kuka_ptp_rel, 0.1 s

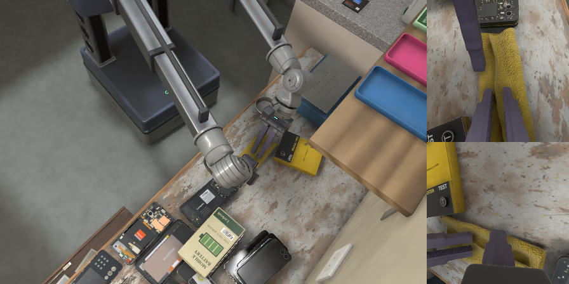R joints 13 223 229 32 -99 -18, 874 -226 778, -3 54 -84, 13 -83 -54, 0. L joints -16 189 195 31 -73 109, 841 -176 782, 15 -55 -82, -98 -16 -7, 13. Torso joints 489. Camera 1074 -638 1740, -31 35 -88, 65 76 7

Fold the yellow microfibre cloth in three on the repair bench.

L: GRIP(18.3)
